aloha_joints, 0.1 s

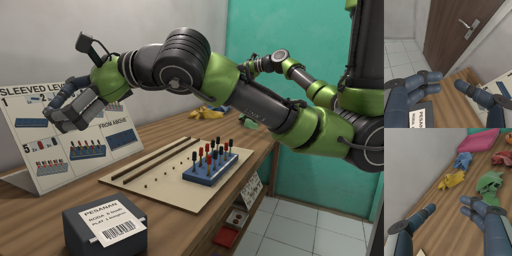R joints 36 -14 130 45 -50 86, 502 -458 255, 65 -54 -53, -74 -60 -31, 45, tips 0 -32 146, 12 30 147, -12 30 147. L joints 36 -12 128 44 -49 86, 509 474 263, 65 57 -51, 75 -58 32, 20, tips 0 19 130, 12 -18 131, -12 -18 130. Torso joints 647. Base. Camera 109 739 364, 44 -86 -27, -88 -47 4
[0.629, -0.204, 2.239, 0.776, -0.848, 1.496, 0.15, 0.000, 0.019, 0.130, 0.012, -0.018, 0.131, -0.012, -0.018, 0.130, 0.622, -0.237, 2.262, 0.790, -0.877, 1.494, 0.36, 0.000, -0.032, 0.146, 0.012, 0.030, 0.147, -0.012, 0.030, 0.147, 0.647, 0.000, 0.000, 0.000]

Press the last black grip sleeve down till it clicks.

[0.629, -0.204, 2.239, 0.776, -0.848, 1.496, 0.16, 0.000, 0.019, 0.130, 0.012, -0.018, 0.131, -0.012, -0.018, 0.130, 0.635, -0.215, 2.238, 0.798, -0.843, 1.470, 0.36, 0.000, -0.032, 0.146, 0.012, 0.030, 0.146, -0.012, 0.030, 0.146, 0.647, 0.000, 0.000, 0.000]
